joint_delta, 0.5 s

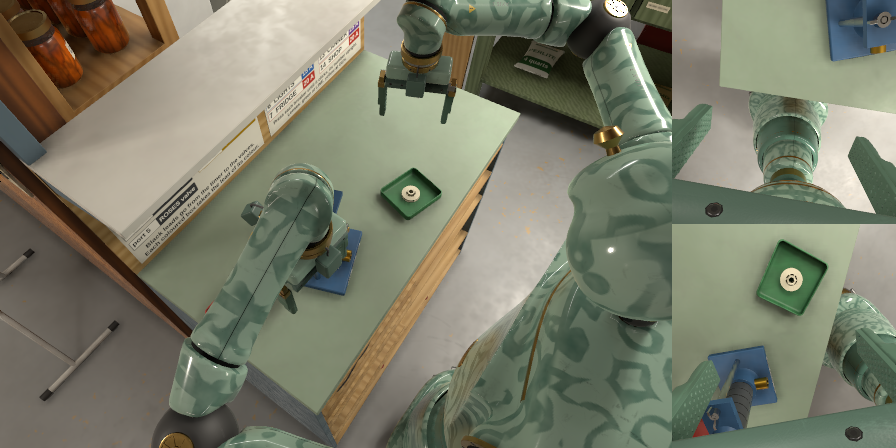R joints 110 52 -92 98 -121 122 -111, 476 -286 306, 0 0 -100, -90 -43 0, 110. L joints 91 28 -67 111 153 -145 141, 398 104 307, 0 0 -100, -1 -100 0, 110. Torso joints 393. Base. Camera 163 294 942, 36 -38 -85, -78 -63 -5

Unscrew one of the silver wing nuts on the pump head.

R500502501503500500502500 L500501500503500501501500 B526503481
